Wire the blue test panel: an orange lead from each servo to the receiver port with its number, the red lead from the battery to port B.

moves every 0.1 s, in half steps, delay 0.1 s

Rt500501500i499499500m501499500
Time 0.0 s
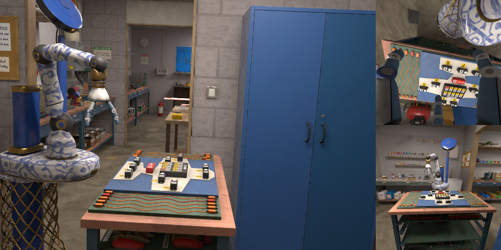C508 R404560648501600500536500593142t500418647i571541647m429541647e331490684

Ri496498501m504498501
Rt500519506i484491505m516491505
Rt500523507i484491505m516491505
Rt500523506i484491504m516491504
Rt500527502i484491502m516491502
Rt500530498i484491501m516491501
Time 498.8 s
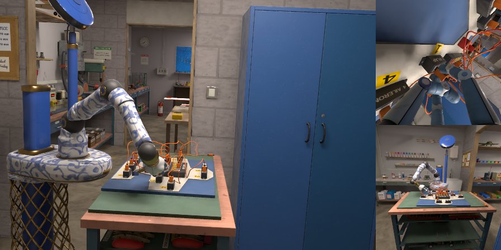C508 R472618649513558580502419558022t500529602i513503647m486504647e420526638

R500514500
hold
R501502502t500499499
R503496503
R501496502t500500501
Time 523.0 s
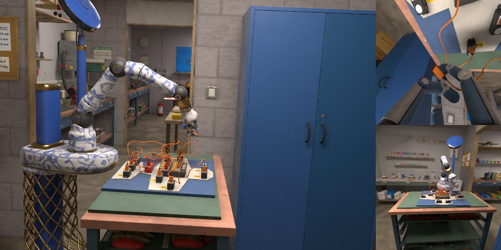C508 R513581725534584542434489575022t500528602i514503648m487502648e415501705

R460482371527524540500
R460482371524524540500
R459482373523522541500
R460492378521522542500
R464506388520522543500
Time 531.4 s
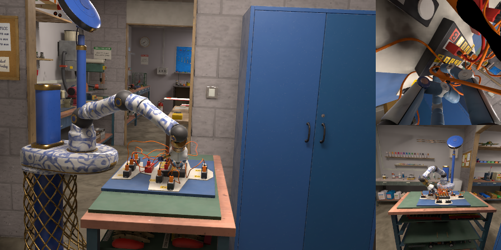C508 R493614674500575567499433575022t500528602i515504648m487503648e429538672

hold
R500496500
R500488500
R500474500
R500458500499500498500
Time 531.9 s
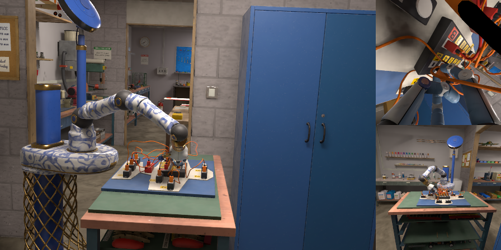C508 R493611674500575567499433575022t500528603i515504648m487503648e429537672

R500436503498498494500
R501420507497496490500
R505414522493492485500e480438529
R511416540490490478500e474426541
R522430565485486469500
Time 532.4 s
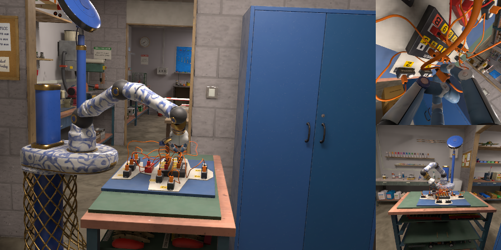C508 R494594677504577563490437577022t500528602i515504648m487503648e425527676

R527448584481484461500
R533470604479482458500
R537486619476480458500
R539494625473480457500
R541496627472480459500
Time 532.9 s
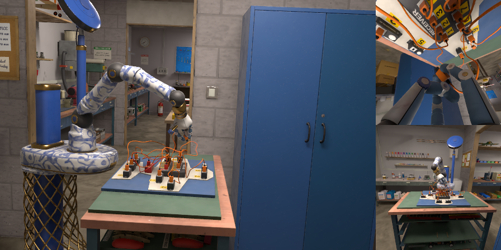C508 R505584705526583548455466583022t500528602i515504648m487503648e415504694

R539498625470480460500
R541502627469480461500
R542504628467482462500
R543506627467482462500
R542514625465480464500e514500587
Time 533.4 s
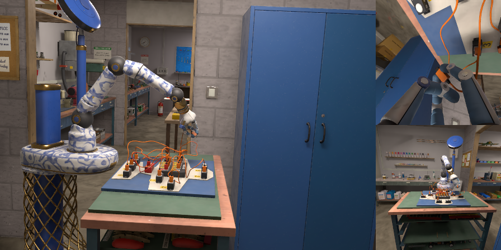C508 R517584738548582531436509576022t500528603i515504648m487503648e413499711

R541522624463480463500
R540532622461482465500
R540542619460484466500
R541554614458484467500
R539562612458484467500
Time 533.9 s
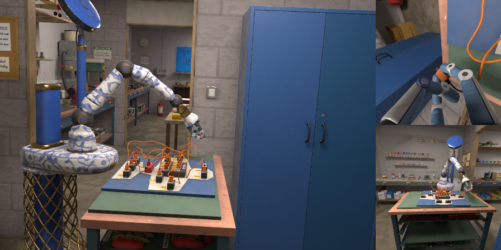C508 R528593769567573514433552553022t500528602i515504648m487503648e418506743

R538568608456486468500
R537572606455488470500
R536574602456488471500
R531574593457490473500
R525570575466492476500
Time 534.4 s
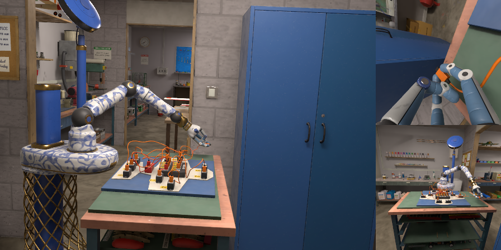C508 R537610793581559500443579523022t500528603i515504648m487503648e416531778

R519566562472494481500
R511558540480496488500e488616530
R506550523488498492500e493588516
R502534509493498495500e495552507
R501522502e498526501
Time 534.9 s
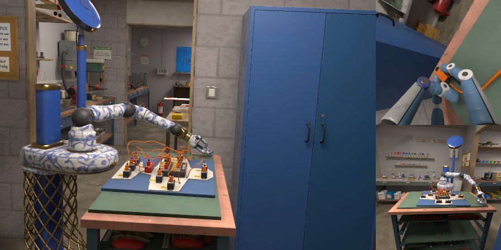C508 R541625806587548493452588504022t500528602i515504648m487503648e413566791

R500512500e500512500
R500510500e500510500
Re500506500
hold
hold
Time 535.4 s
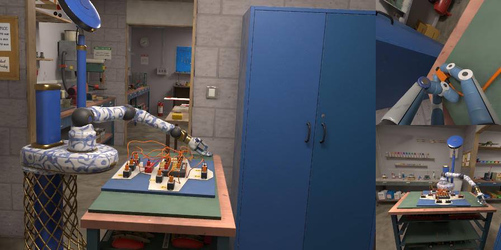C508 R541627806587548493452588504022t500528603i515504648m487503648e413568791

hold
Rt500500499i506504501m495503500
Ri507504499m494504499
Rt500500501m493504499
Rt500500501i506503500m493504500
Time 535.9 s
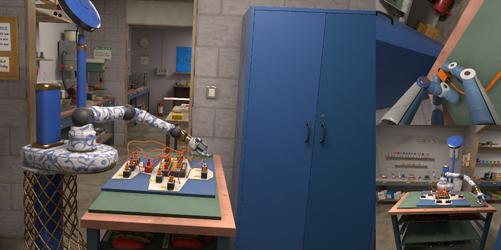C508 R541627806587548493452588504029t500529602i520507648m483506647e413568791

Ri501503500m495504500
Ri499503500m498504500
Ri497504499m500502500
Ri495505499m502503500
Ri495505499m503504501
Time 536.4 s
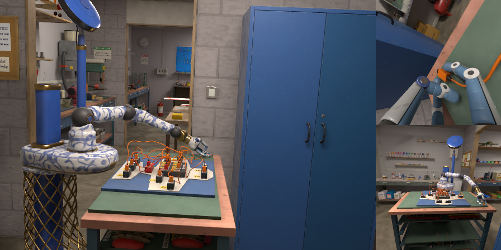C508 R541627805587548493452588504033t500529603i520509647m479509647e413568791

Ri496505500m503505501
hold
Ri500504502
Ri502503502m501504500
hold
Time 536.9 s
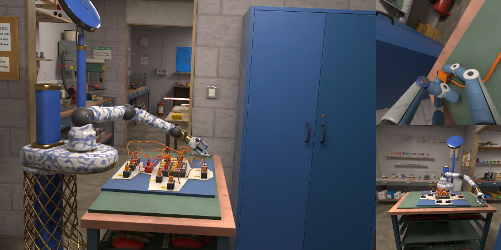C508 R541626806587548493452588504031t500529603i517511647m481511648e413567791

hold
hold
hold
R495498497500498503500
R489492496501496507500
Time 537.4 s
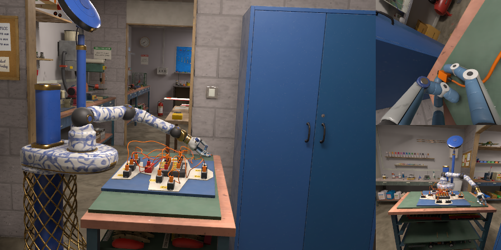C508 R541626806587548493452587503032t500529603i518511648m482511647e413566791

R478484495500492513500i502499500m498499500
R468474495499488518500i502497499m497497500
R462470495501486520500i501498499
R465472495501486520500i500500499m500500499
R479482496
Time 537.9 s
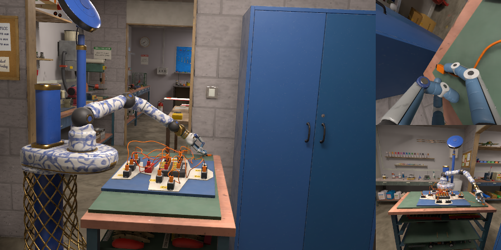C508 R534621804581559501441581499033t500528603i520510647m479510647e413549788

hold
Ri500501500
R500500500
R496496498500498503500
R489492499499494506500
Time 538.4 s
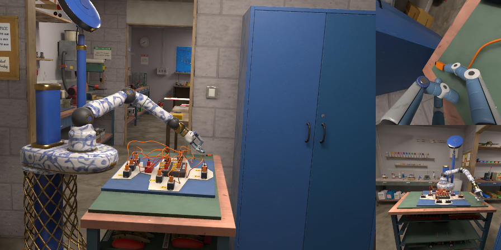C508 R532620804578562503438578497033t500529603i519511647m481511646e413542785

R490490498502494506500
hold
R500498500
hold
hold
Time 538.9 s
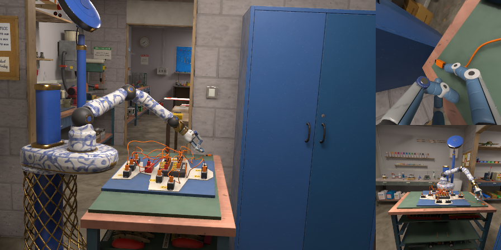C508 R530619804576564505436577496033t500529603i519511647m481511646e414538782

R509506498498490501500
R520514499498476504500
R533520496499466506500
R539522497501458504500
R533518499501466502500
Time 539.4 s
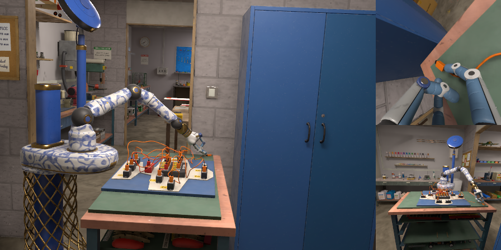C508 R535622804573567517436575483033t500529603i519511647m480511646e423536774

R521512501503482500500
R508512504
R507512502
R504508499500498500500
hold
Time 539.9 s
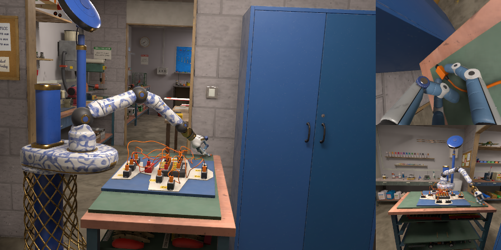C508 R539626805570567526438574476033t500529603i520511647m480511646e433539762

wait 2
R500500500
R500502500
R500504500
R500506500
R500508500
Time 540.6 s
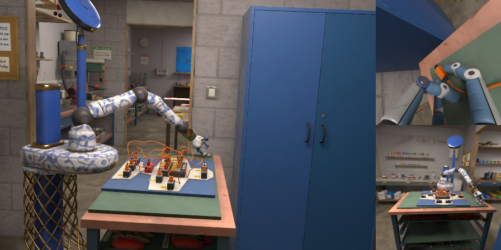C508 R539627805570567527438575475032t500529603i519510646m481510646e434539762

R500500500i501503500m499502501
Ri502505500m499504501
Ri502507501m499505502
Ri502507501m498505502
hold
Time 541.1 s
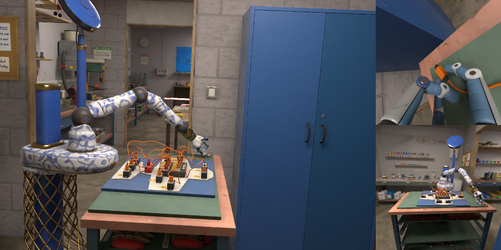C508 R539626805570567527438575475034t500529603i520512646m481512647e434539762

hold
Ri500499501m501498500
Ri494495501m506495501
hold
Rm506497500
Ri499499501m502499500
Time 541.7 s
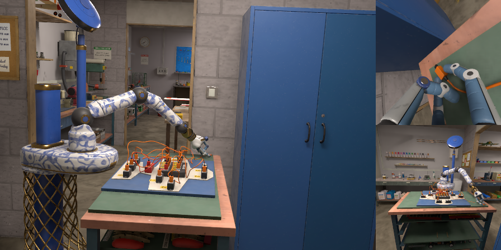C508 R539627805570567527438574475028t500529603i517509647m484508648e434539762

Ri499500501m503500500
Ri498500501m503499500
Ri498500501
Rm504498500
Rm504498500
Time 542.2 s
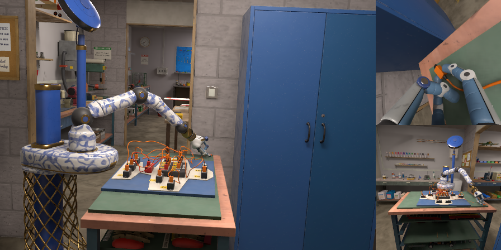C508 R539627805570567527438574475026t500528603i516508649m485507649e434539762

Ri499501501
Rm504498500
hold
Ri500502501m504498500
hold
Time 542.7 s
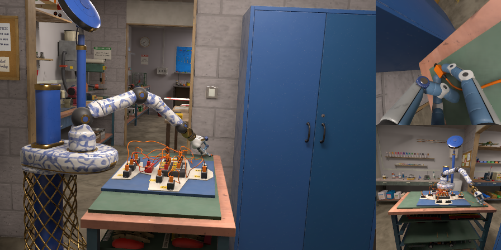C508 R539627805570567527438575475025t500529603i516507650m486505651e434539762

hold
Rm504499500
Ri501503501
Rm504499500
Ri485494493m507500497
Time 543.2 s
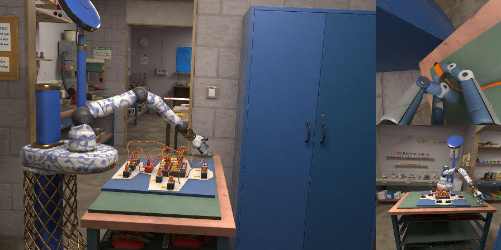C508 R539627805570567527438575475025t500529603i516507650m486504652e434539762

hold
hold
Ri488496495m509500496
Ri490498496m511499496
Ri491499497
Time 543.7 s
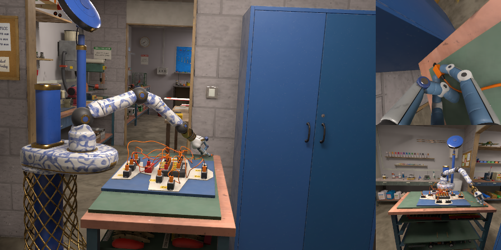C508 R539627805570567527438574475023t500529603i513504649m484504651e434539762

hold
Rm511498496
hold
hold
hold
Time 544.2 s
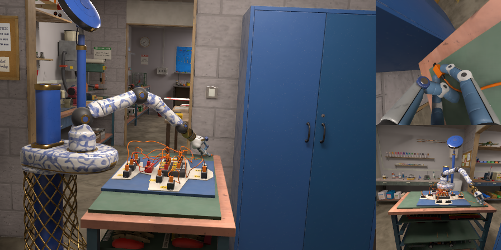C508 R539627805570567527438574475023t500528603i514505649m485503651e434539762

Ri493499498m504503498
Ri487495494m510499496
Ri487495493
Rm511498496
Ri489498495
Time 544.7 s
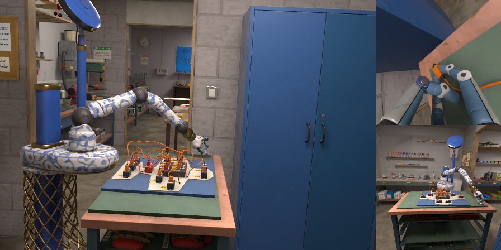C508 R539627805570567527438574475023t500529603i512503648m484504651e434539762

Ri490500496
hold
hold
hold
R500494500
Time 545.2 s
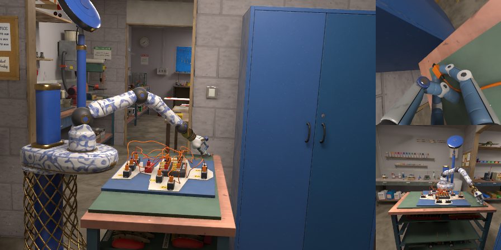C508 R539627805570567527438574475023t500529603i512503648m484503651e434539762

R500488500
R499476496503502500500
R496464488505504503500
R490446475511508507500
R486434460517512512500
